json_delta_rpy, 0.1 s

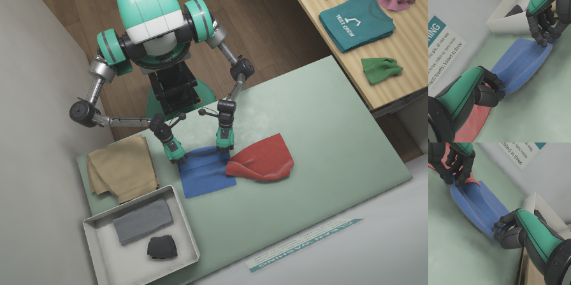R 601 -105 73, 5 1 -100, 99 16 5, 0, tips 19 46 122, 29 56 126, 4 56 124, -12 52 122, -27 54 109. L 632 77 74, 5 -3 -100, -89 46 -5, 0, tips 18 -44 122, 23 -60 126, 4 -58 125, -13 -53 122, -28 -55 109. Base. Camera 924 -56 1206, -27 9 -96, 39 92 -2

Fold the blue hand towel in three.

{"right": {"position": {"x": 4.5, "y": -1.3, "z": 4.2}, "rotation": {"roll": 0.0, "pitch": 0.1, "yaw": 0.5}, "index": {"index_x": -0.6, "index_y": 1.1, "index_z": 0.8}, "ring": {"ring_x": 0.0, "ring_y": -0.9, "ring_z": 0.0}}, "left": {"position": {"x": 4.1, "y": -0.1, "z": 4.5}}}
